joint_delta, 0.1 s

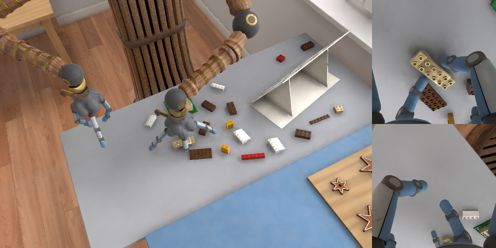R joints 97 79 -121 130 60 -74 -46, 389 -450 122, 0 0 -100, 5 100 0, 41, tips 0 -30 179, 146 0 157, 0 30 179, -146 0 157. L joints 6 55 -90 77 55 -82 63, 599 -146 23, 0 0 -100, -98 19 0, 43, tips 0 31 179, 141 0 162, 0 -31 179, -140 0 162. Torso joints 424. Base. Camera 1342 -357 1197, -56 18 -81, 42 90 -9

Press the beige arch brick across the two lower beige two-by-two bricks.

R500500500500500500500501t500501500i500500499m500500500r499500499 L501501501503501497501501t500500500i504500496m500500500r496500497 B500500500
